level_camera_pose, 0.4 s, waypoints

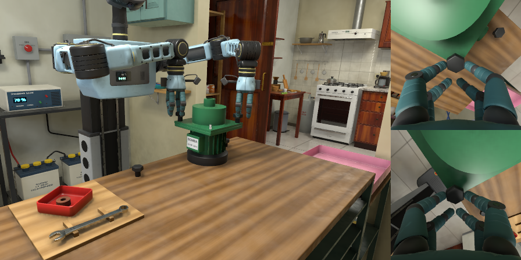R -67 192 987, 0 100 0, 26 0 -96, 30, tips 18 -24 131, 19 22 131, -19 8 131, -19 -11 131. L 183 191 989, 0 100 0, 23 0 97, 29, tips 19 22 131, 19 -23 131, -19 -15 131, -19 9 131. Base. Camera 1253, 1 25 97, 100 -3 0
R483548497500600500526500404030t500500500i500500500m500500500r500500500 L546548497500600500523500597029t500500500i500500500m500500500r500500500 B500500500

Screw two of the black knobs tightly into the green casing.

R483548499500600500475500403009t500531485i500456472m500461468r500539469 L544548495500600500571500571011t500474488i500536481m500533479r500467476
